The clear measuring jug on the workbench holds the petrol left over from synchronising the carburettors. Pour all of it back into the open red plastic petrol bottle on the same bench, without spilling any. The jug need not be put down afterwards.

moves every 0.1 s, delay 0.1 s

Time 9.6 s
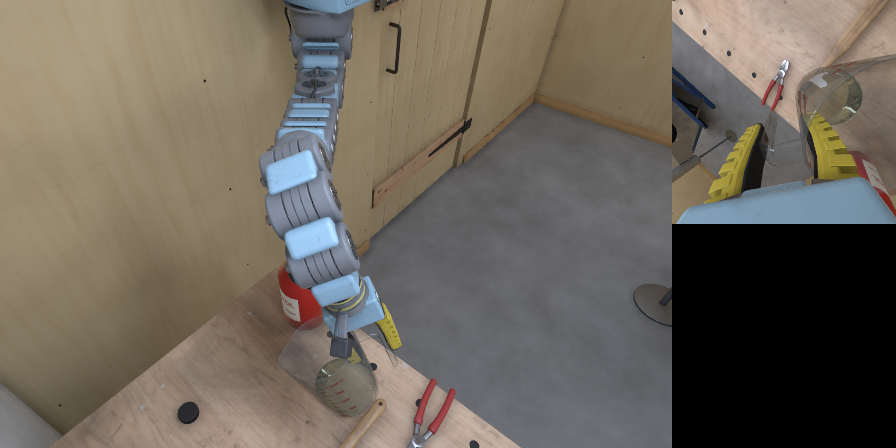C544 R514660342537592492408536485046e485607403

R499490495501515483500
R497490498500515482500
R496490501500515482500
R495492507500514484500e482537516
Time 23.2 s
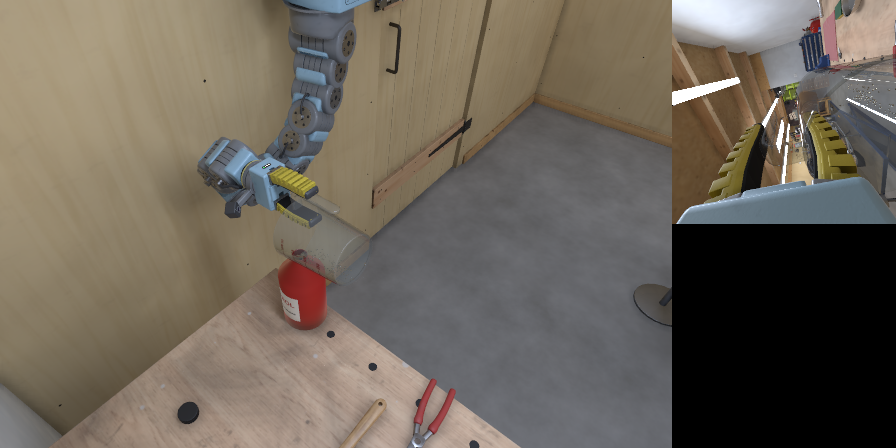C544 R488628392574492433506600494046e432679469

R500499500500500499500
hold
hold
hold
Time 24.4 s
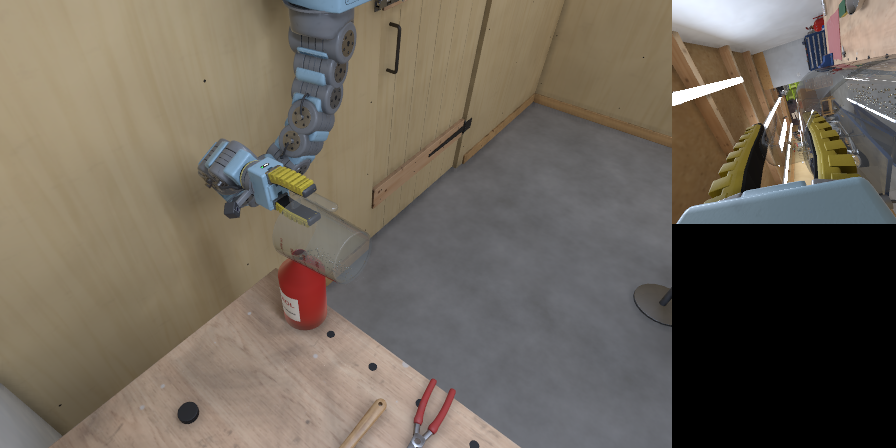C544 R487628392574489433508599493046e432681470

hold
hold
hold
R504501497502499503500
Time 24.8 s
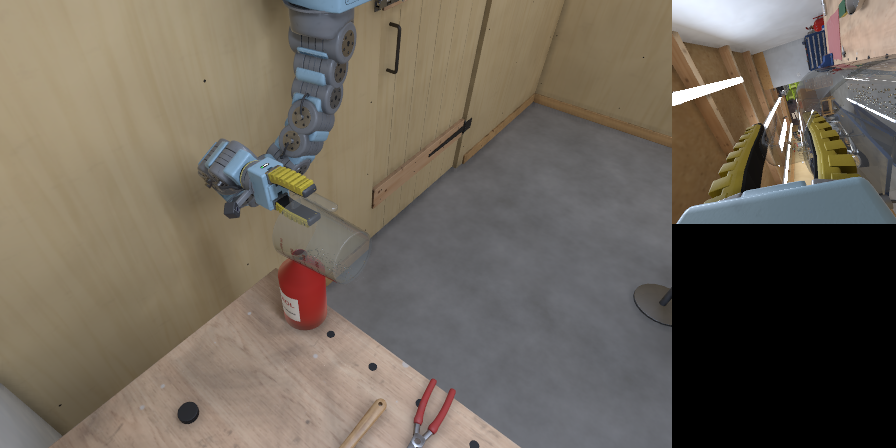C544 R487628392574489433508599493046e432681470

R508502493505499507500
R512502489509499510500
R516504487511499512500
R518506484512500514500
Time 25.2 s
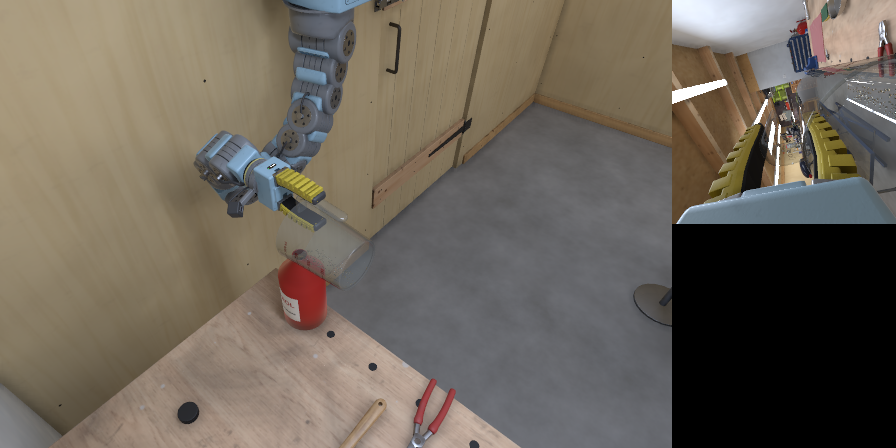C544 R491629389575505434496600503046e431674465

R518507484514501515500
R518510484514501517500
R518511483514500517500
R518513483514501516500
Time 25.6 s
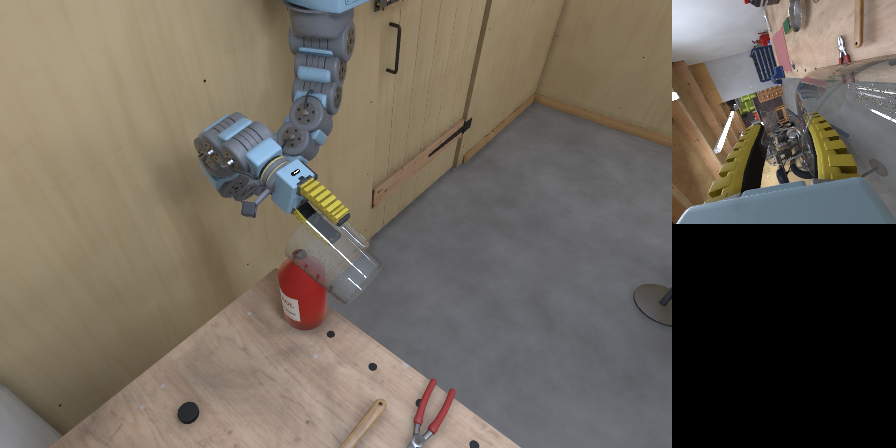C544 R500634381570535438473594523046e433657453

R518514484514501516500
R517514487513501515500
R514513488511501513500e529474481
R511511491508500510500e524478490
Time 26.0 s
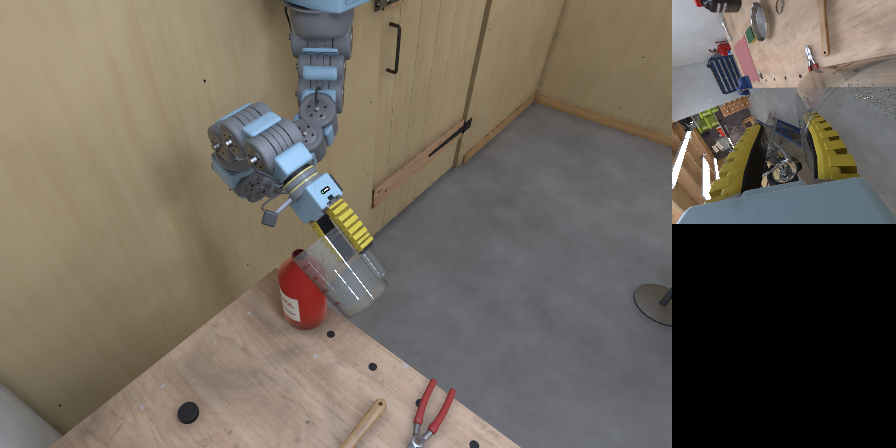C544 R507640375559562448453579541046e445645439

R508508494506500508500e521483493
R505504497503501505500
R502501499501501502500
hold
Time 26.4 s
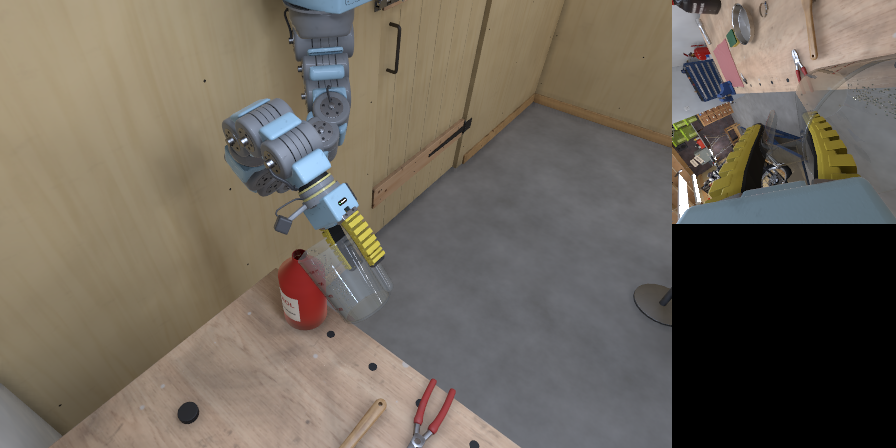C544 R510643372553571453446571547046e454638436

R500500500
hold
hold
hold
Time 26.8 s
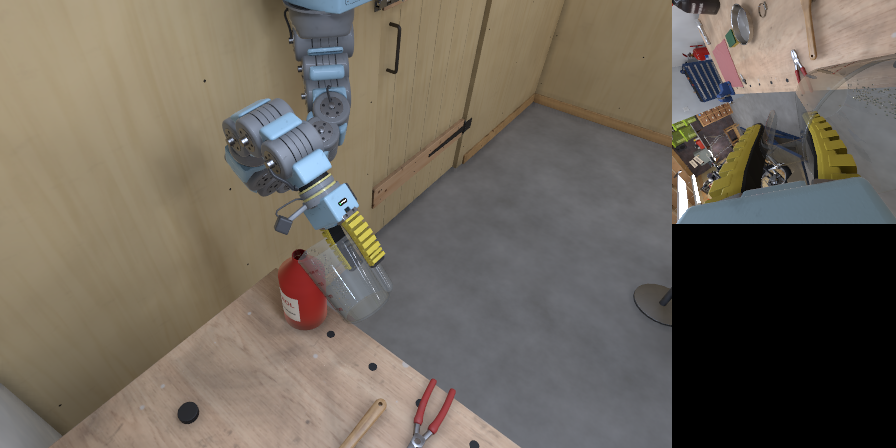C544 R510643372553571453446570547046e454638436

hold
hold
hold
hold
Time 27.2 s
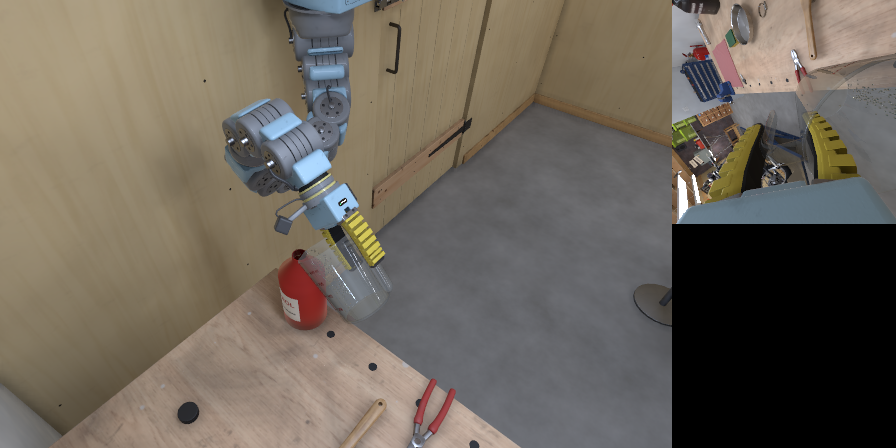C544 R510643372553571453446570547046e454638436

hold
hold
hold
hold
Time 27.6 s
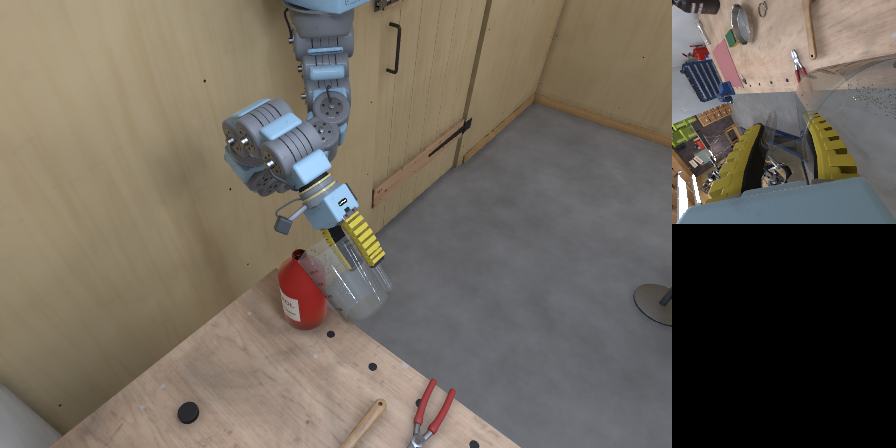C544 R510643372553571453446570547046e454638436

hold
hold
hold
hold
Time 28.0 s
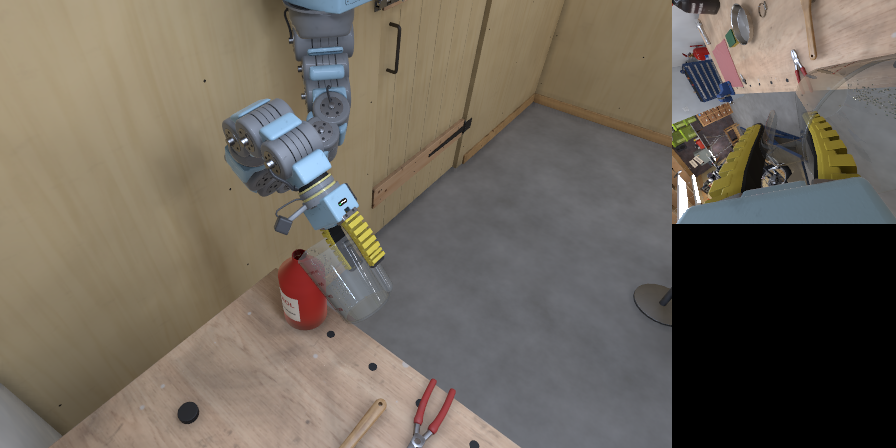C544 R510643372553571453446570547046e454638436

done
